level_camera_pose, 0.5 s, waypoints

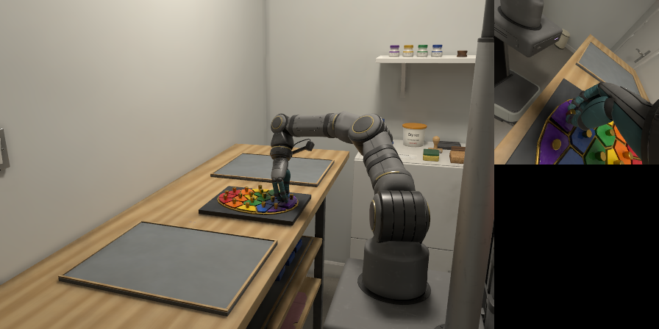R 100 465 1247, 19 98 -1, -48 8 -87, 3, tips 13 32 104, 21 50 106, 5 45 106. Base. Camera 512, -1 28 96, 100 2 0
R525616562519598499452508413003t500500500i500500500m500500500 B500500500

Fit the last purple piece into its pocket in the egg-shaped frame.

R525618562500600497451498413000t502510497i498493497m500499500
